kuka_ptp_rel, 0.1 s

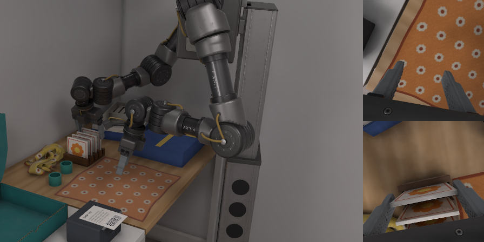R joints 26 -7 -47 60 36 -100 113, 480 -85 851, -8 -28 -96, -96 27 0, 89. L joints -26 17 -20 127 6 -84 20, 273 235 893, 24 0 -97, 1 -100 0, 60. Torso joints 945. Base. Camera -29 1491 1560, 9 -93 -36, -99 -12 7

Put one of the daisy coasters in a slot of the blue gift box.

R: PTP_REL {A1 0.63, A2 1.27, A3 -1.35, A4 2.96, A5 0.53, A6 -2.97, A7 0.23}
R: GRIP(76.0)
L: PTP_REL {A1 -0.03, A2 -0.12, A3 0.13, A4 -0.02, A5 0.02, A6 0.00, A7 -0.19}
